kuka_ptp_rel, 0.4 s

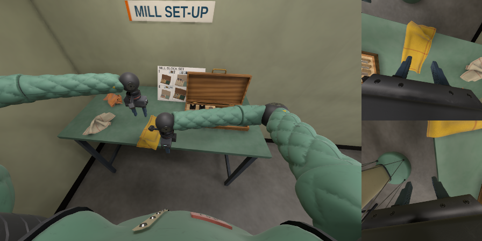R joints 69 21 -93 124 67 -92 15, 492 93 982, 0 0 -100, 100 -4 0, 51. L joints 91 60 -101 122 -95 81 60, 641 273 1082, -1 0 -100, 5 100 0, 51. Torso joints 827. Base. Head 3 47. Camera 144 8 1586, 67 3 -74, 5 -100 0

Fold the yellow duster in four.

R: PTP_REL {A1 0.41, A2 -0.20, A3 -1.72, A4 1.65, A5 -5.47, A6 0.65, A7 -0.58}
L: PTP_REL {A1 -0.91, A2 0.41, A3 -0.06, A4 0.08, A5 -0.75, A6 -0.55, A7 5.31}
